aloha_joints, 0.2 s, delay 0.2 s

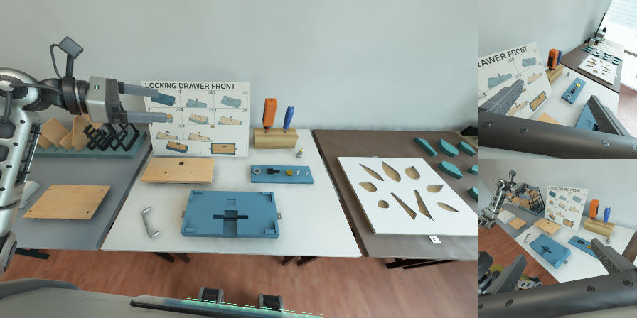R joints -34 44 88 142 -45 88 -23, 217 -282 397, 54 73 -42, 80 -60 -1, 110. L joints 15 48 11 115 -81 72 -36, 454 240 326, 50 -78 -36, -85 -53 -3, 110. Torso joints 463. Base. Camera 117 7 533, 65 6 -76, 9 -100 0
[0.259, 0.838, 0.184, 2.001, -1.419, 1.252, -0.624, 1.00, -0.592, 0.761, 1.536, 2.478, -0.778, 1.535, -0.405, 1.00, 0.463, 0.000, 0.000, 0.000]

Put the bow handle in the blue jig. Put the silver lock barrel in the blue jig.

[0.266, 0.837, 0.177, 1.999, -1.422, 1.251, -0.622, 1.00, -0.591, 0.757, 1.540, 2.478, -0.775, 1.539, -0.405, 1.00, 0.463, 0.000, 0.000, 0.072]
